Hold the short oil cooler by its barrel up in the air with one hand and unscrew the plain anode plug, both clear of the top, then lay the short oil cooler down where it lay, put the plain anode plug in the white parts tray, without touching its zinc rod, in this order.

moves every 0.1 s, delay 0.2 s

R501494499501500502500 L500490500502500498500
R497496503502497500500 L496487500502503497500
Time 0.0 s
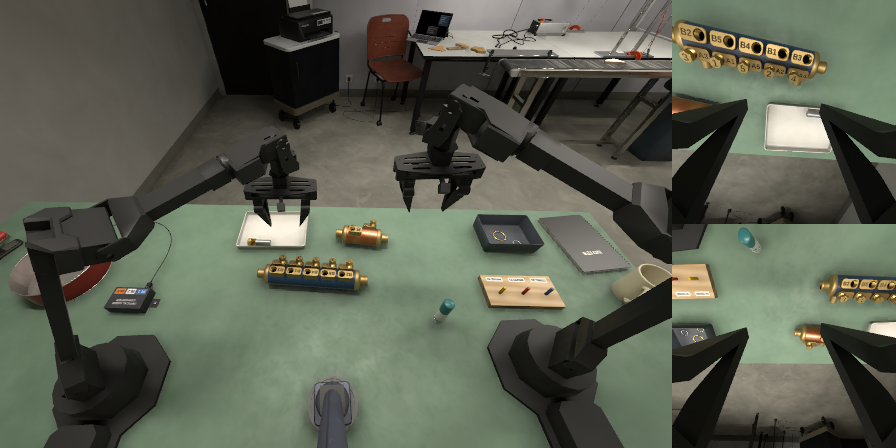C549 R540602346501600499400501496066 L468625355499600499400499496066

R492499509503494498500 L491482500503507497500
R483505518505486494500 L483477501503516497500
R474513526506478490500 L475470502504525496500
R466523532507470486500 L466465503504536495500
R460532536507464482500 L458464502504543496500
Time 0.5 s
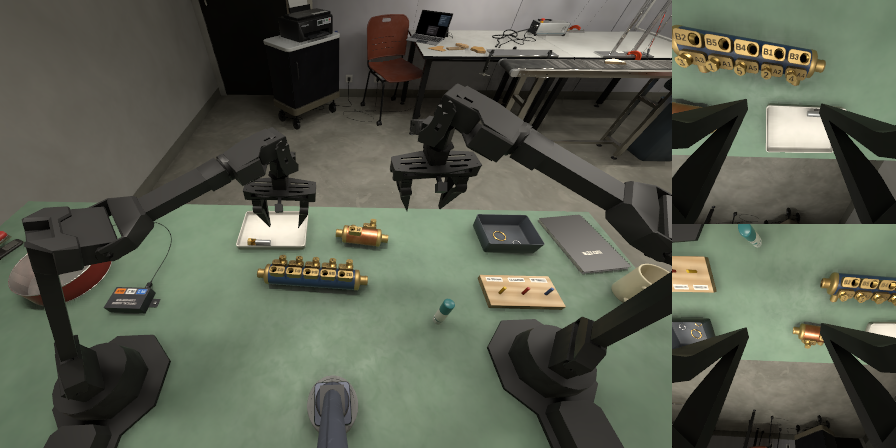C549 R539603348503600501400503491066 L467626355498600498400498504066

R455540538506459479500 L454465501504549496500
R452545538506457476500 L452467498504551496500
R452549535504456474500 L452468497504552497500
R453554531504457472500 L452470496504552497500
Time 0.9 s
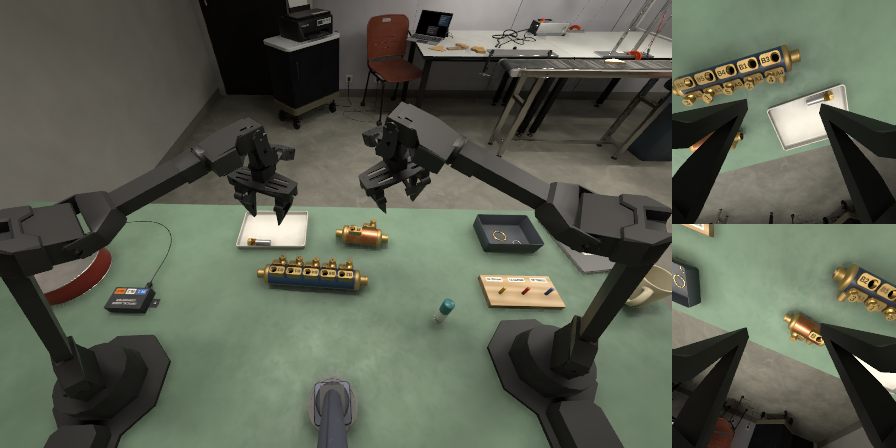C549 R526615360521597513416525451066 L454620357499600499416500554066

R457556526503460473500 L454472495504549497500
R461556521502465475500 L457475493504544497500
R470552517501472479500 L464478492504536497500
R480548514501479483500 L472481492504526497500
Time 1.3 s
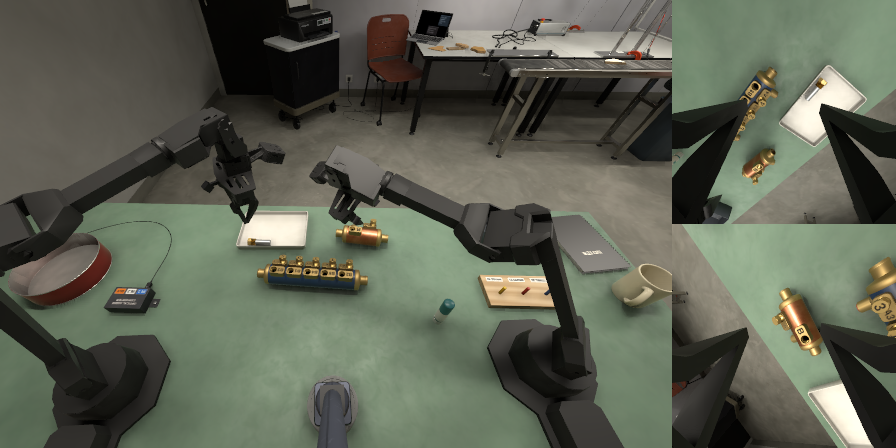C549 R514630369537589528453544424066 L442616356499600499454501589066

R490538512501487489500 L481483493503517497500
R496525511501494496500
R499511509
R501503506 L496487496503501498500
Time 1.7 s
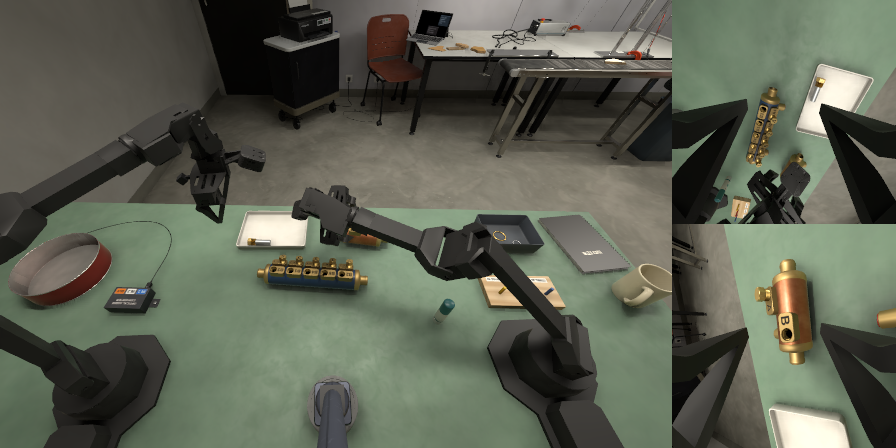C549 R507649374547579538486550414066 L433613355500600499488500599066

hold
hold
hold
R502492502502500503500
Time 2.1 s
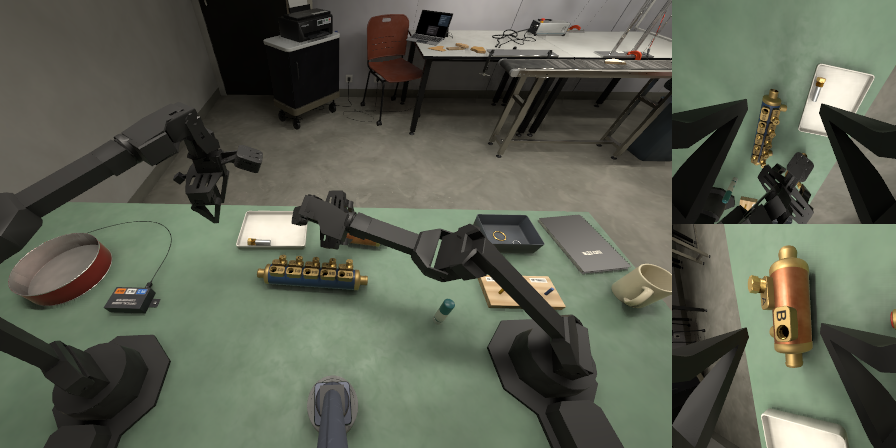C549 R507652375547579539487550414066 L433613355500600499489501599066

R505490502502500504500
R508494504503500505500
R511495507
R513505512503500505500
